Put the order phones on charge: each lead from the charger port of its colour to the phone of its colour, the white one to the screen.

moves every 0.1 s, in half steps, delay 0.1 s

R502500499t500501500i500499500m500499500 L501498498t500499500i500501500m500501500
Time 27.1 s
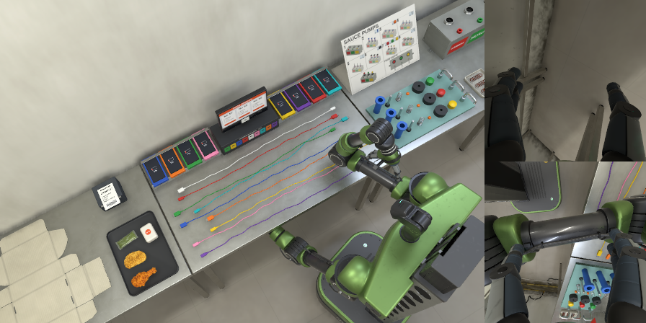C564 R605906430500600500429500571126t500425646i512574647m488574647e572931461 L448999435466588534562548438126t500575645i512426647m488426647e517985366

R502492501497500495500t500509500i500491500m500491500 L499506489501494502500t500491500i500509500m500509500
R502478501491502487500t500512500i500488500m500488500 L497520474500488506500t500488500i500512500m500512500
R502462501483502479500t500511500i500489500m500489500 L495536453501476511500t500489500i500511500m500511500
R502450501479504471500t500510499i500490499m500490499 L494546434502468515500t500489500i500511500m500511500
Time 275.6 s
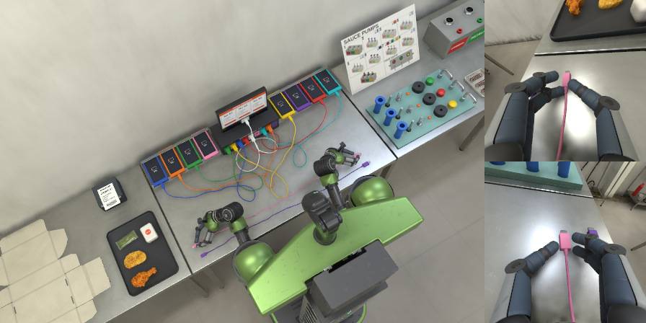C564 R588959471583551522540473413019t500482645i512518646m488518647e577953366 L406959373442551437444532577008t500513646i512482646m488493642e477953320

Rt500496502 Lt500487495
hold
Rt500495502
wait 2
Rt500499500m500481493
Rt500511499m500474487
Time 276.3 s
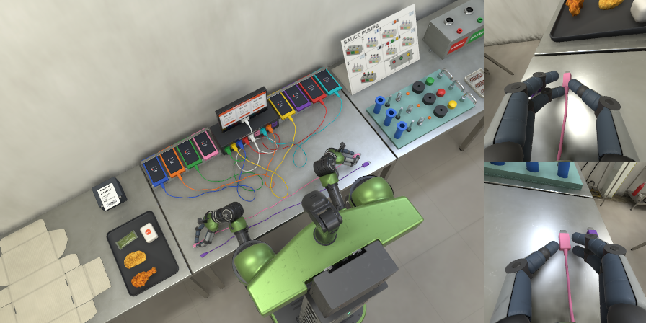C564 R588958470583551522540473413020t500481645i512518646m488518647e577953366 L406959373442551437444532577009t500513646i512482646m488493642e477953320

Rt500520495
Rm500475484 L500500500
Rm500474483
Rt500515495m500471482
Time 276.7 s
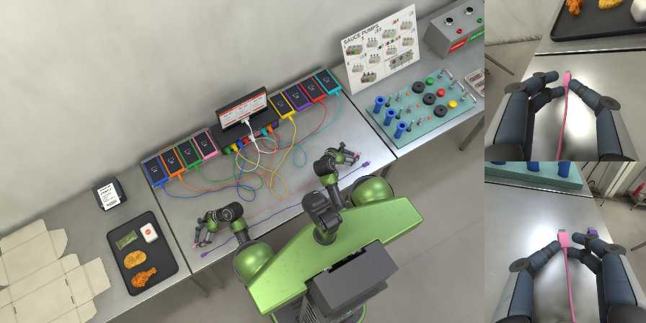C564 R587959471583552522540472413011t500485646i512518646m488510644e577953366 L406959373442551437444532577009t500513646i512482646m488493642e477953320

hold
hold
hold
R501480498 L501474504500502500500
R493454502500498500500 L501448513500506500500
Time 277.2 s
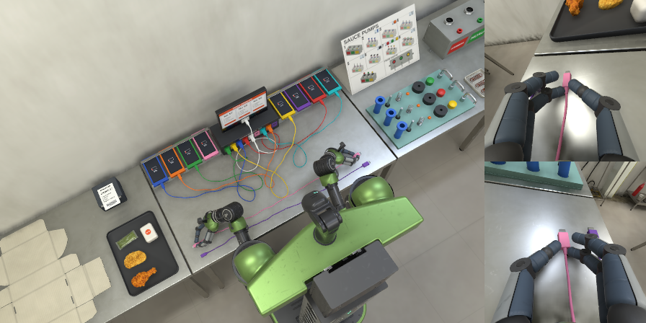C564 R587958471583552522540472413012t500485647i512518646m488510644e577953366 L406959373442551437444532577009t500513646i512482646m488493642e477953320

R474426520502490501500 L499422539499514502500
R452416536500482500500 L496414565499522502500
R434424556500474500500 L487422592499530502500
R426438571501470498500 L478438608500534500500
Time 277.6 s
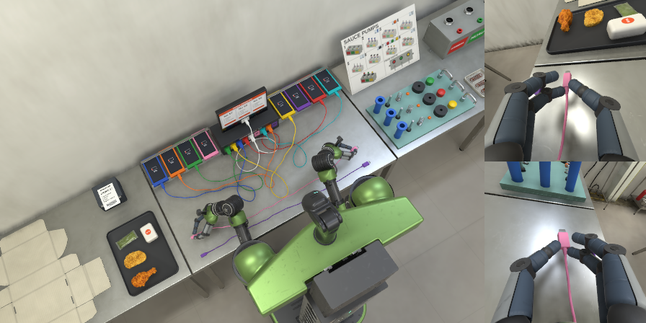C564 R582947475581552527546472416012t500485647i512518646m488509644e574953372 L405946381436551442451532581009t500514646i512482646m488494642e475953326

R421450580501468498500 L474450615498538499500
R420454584500466500500 L473454617500538500500
R420454585500466500500 L473456619499540502500
R418456583500464500500 L475456618499540502500
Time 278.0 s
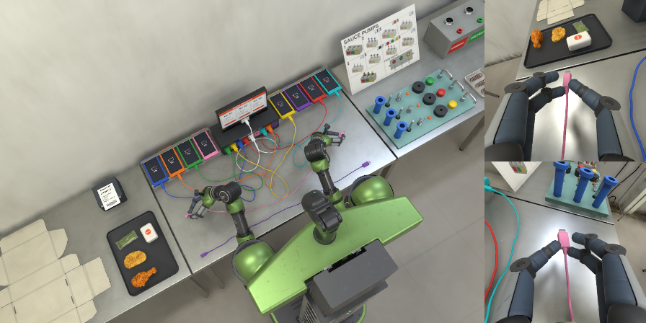C564 R568938490575551543562472426012t500485647i512518646m488509644e568953386 L400937402425551457471533590009t500514646i512482646m488494642e470951341

R413460573500462500500 L483462614499544502500
R407464559500458500500 L493468606500546500500
R402470537500456500500 L507480593500548500500
R403478514501456498500 L519490578498548499500
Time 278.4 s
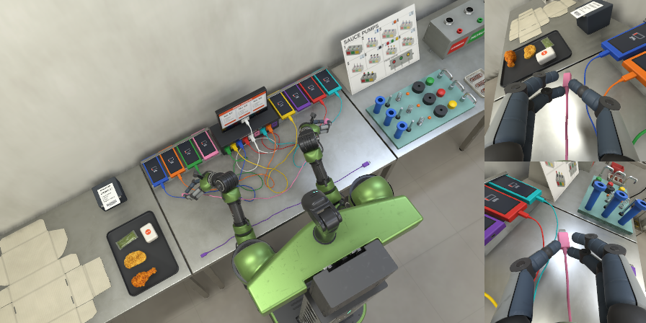C564 R552931503563551559577471443012t500485647i512518646m488509644e562950398 L397931423416550478495533594009t500514646i512482646m488494642e467948352

R405488492501456498500 L532502563498546501500
R404494473500456500500 L540508551499546502500
R406500459500456500500 L546514542500546500500
R405502453500454500500 L549516539500548500500
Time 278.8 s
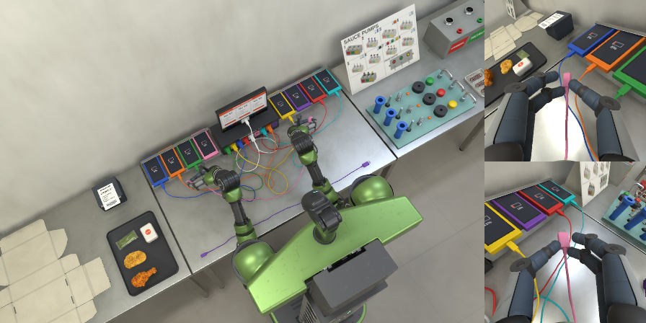C564 R534929502546550573589470465012t500485647i512518646m488509644e560949398 L403931435413549502521535591009t500514646i512482646m488494642e467948352

R406504449500454500500 L551518539498548499500
R406506451500456500500 L551516539498548499500
R406506451498456499500 L551516539498546499500
R405508453499456498500 L549516541499546502500
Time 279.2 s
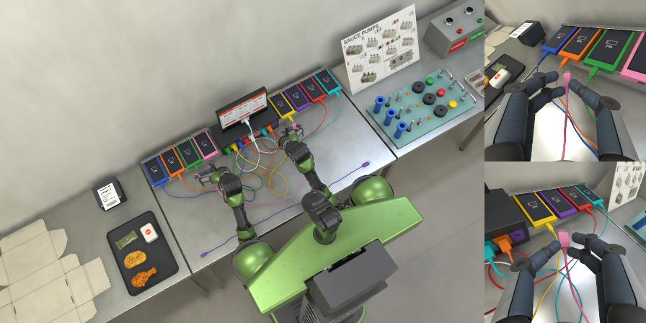C564 R517930494524550583595470491012t500485647i512518646m488509644e560951393 L412934443417549526547536581009t500514646i512482646m488494642e469950347

R404514458501456498500 L549516541499546502500
R400526465500456500500 L549518541498548499500
R397540475500456500500 L549518541498548499500
R398550486498456499500 L546518542498546499500
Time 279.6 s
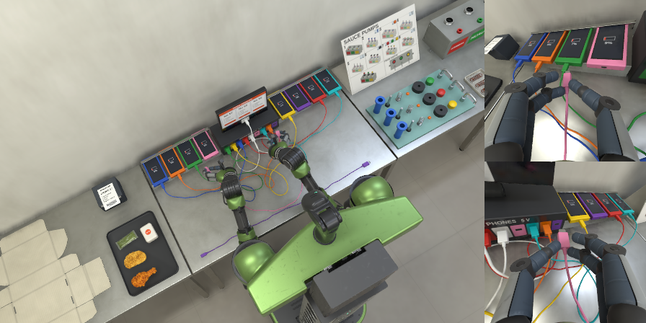C564 R498933487502550586593468516012t500485647i512518646m488509644e560951390 L421937451427549548567537564009t500514646i512482646m488494642e470951344

R414556503498460499500 L534528547500540500500
R434558521500464500500 L519538551500530500500
R460552532499472502500 L501544548500518500500
R478544533499480502500 L491540541
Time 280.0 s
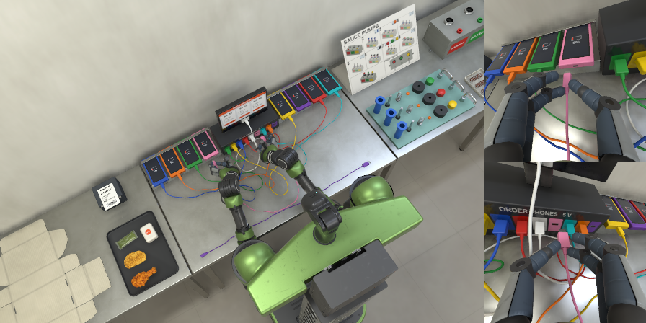C564 R483943489482551584587468538012t500485647i512518646m488509644e559951391 L426943460440549563580537547009t500514646i512482646m488494642e469950345

R492526523 L491526524
R497512510500494500500 L495512509
hold
hold
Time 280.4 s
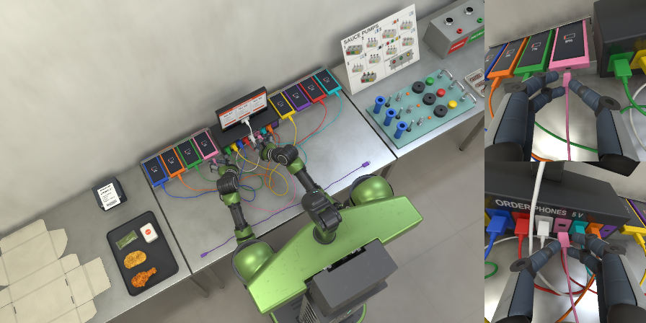C564 R481948493476551583584468544012t500485647i512518646m488509644e558950393 L425947465441549564581537545009t500514646i512482646m488494642e468950347

hold
hold
hold
L502498501
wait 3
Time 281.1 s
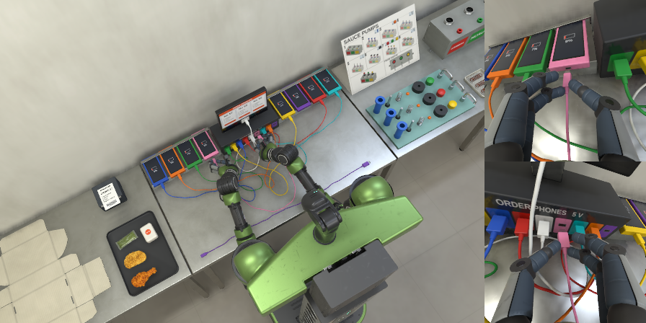C564 R481948493476551583584468544012t500485647i512518646m488509644e558950393 L425947465441549564581537545009t500514646i512482646m488494642e468950347

R495496503500506500500 L498500501500502500500
R492494508501510502500 L496500505500504500500
R491494510 L494500507
R493496509500504500500 L493500509
R494498507
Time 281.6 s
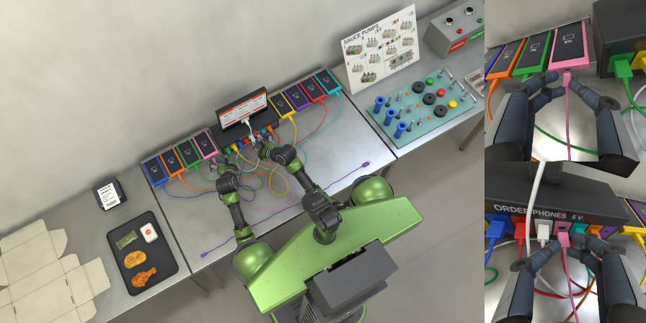C564 R480947494479550584586469541012t500485647i512518646m488509644e557950394 L425948466442550565582537544009t500514646i512482646m488494642e468950348

L497498503
R499498504
R501498504 L499500504
R498500506 L498500506
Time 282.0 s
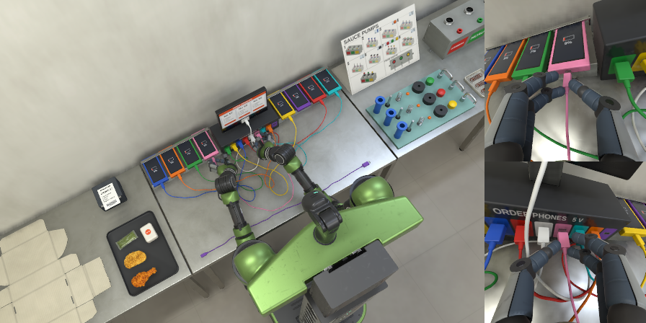C564 R479947494480551584586468540012t500485647i512518646m488509644e556949395 L424948467442550565582537544009t500514646i512482646m488494642e467949348

R498500508 L496500507
R496500507 L494500507
hold
hold
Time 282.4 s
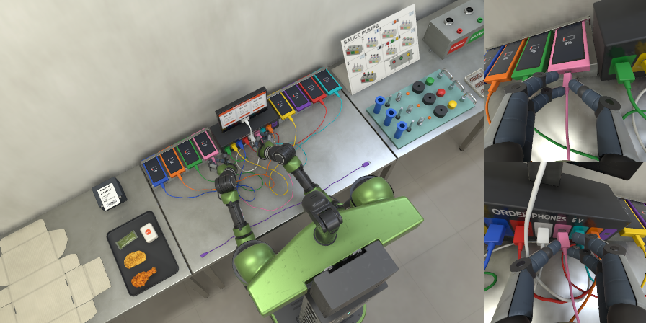C564 R479947495480551584586469540012t500485647i512518646m488509644e556949395 L424948467442550565582537544009t500514646i512482646m488494642e467949349

R495500511502496501500 L493500509
R492502514502492501500 L492500512
R489502518501488502500 L491500516
R486502519499488502500 L489500518
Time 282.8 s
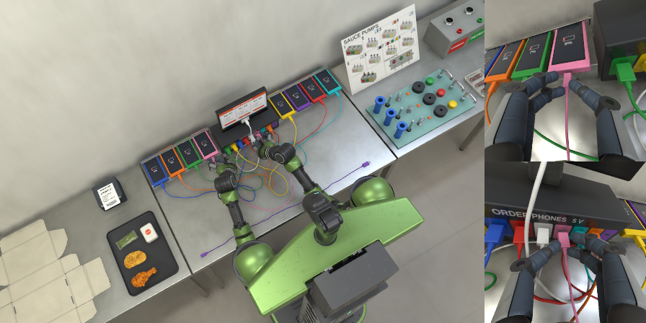C564 R479947495478551583585468542012t500485647i512518646m488510644e556949396 L424948467443550565582537544009t500514646i512482646m488494642e467949349

R486502519 L489502516
R485502517502494501500
hold
hold
